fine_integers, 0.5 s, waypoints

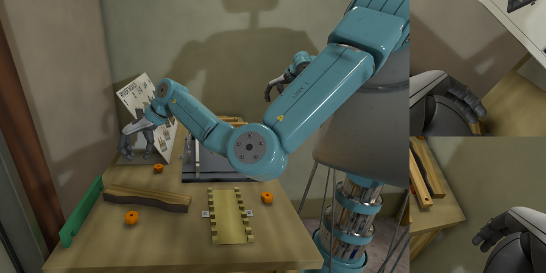R 456 -275 143, 2 0 -100, 97 -26 1, 57, tips 15 11 124, 22 82 126, 4 83 126. L 514 450 101, 3 2 -100, -75 -66 -4, 27, tips 15 -26 124, 21 -68 125, 4 -68 125. Base. Camera -24 745 431, 62 -67 -41, -73 -68 2
45555,-27513,14259,24899,19061,242,5654,1470,1092,12438,2156,8212,12574,357,8279,12555,51411,44952,10139,-28331,12864,-354,2676,1474,-2590,12416,2131,-6752,12520,378,-6780,12503,0,0,0

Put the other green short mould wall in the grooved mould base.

45542,-27504,14253,24896,19055,232,5718,1476,1065,12437,2152,8235,12575,362,8287,12551,50414,62193,6919,-29083,11878,-127,2687,1487,-2548,12408,2082,-6749,12522,331,-6774,12492,0,-7,-3
